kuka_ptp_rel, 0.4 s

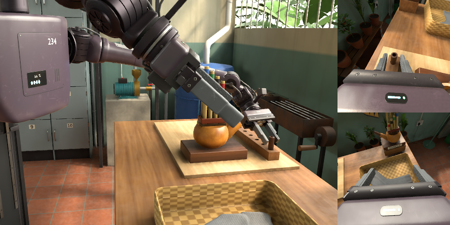R joints -32 136 34 99 -31 6 132, 671 -243 325, 74 20 -65, 26 -96 1, 110. L joints 75 44 -89 32 -35 49 -130, 728 376 75, 56 -64 -53, -75 -66 0, 36. Torso joints 674. Base. Camera 740 -691 431, -32 91 -26, 94 34 1

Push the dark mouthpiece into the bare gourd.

L: PTP_REL {A1 -0.25, A2 -1.64, A3 -0.71, A4 -2.06, A5 0.78, A6 0.81, A7 0.37}
